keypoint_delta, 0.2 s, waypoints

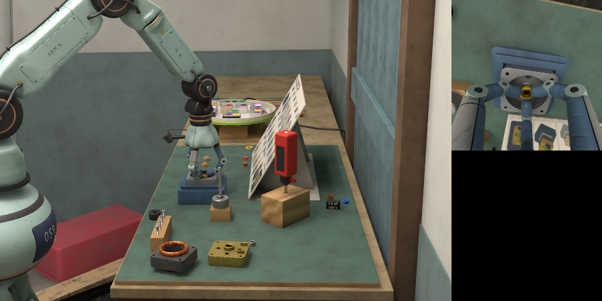R -77 623 1788, 0 100 0, 43 0 90, 18, tips 0 -18 132, 15 8 132, -15 8 132. Base. Camera 693, -1 29 96, 100 2 0

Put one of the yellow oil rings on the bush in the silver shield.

R500495500497501494503501506t500496500i503502500m497502500 B500500500
